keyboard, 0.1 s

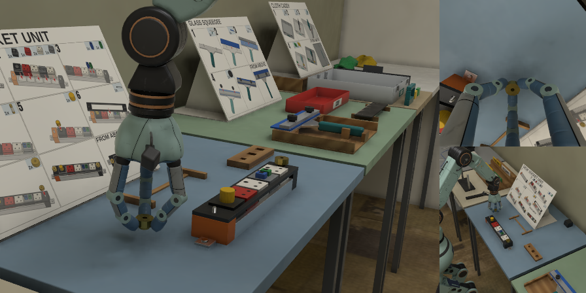R -86 310 736, -4 100 1, -92 -4 38, 20, tips 0 -19 147, 15 9 147, -15 9 146. Base. Camera 1145, 2 26 96, 100 -6 0

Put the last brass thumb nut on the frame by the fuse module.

> d5 r11 w1 i2 q9 j2 x15
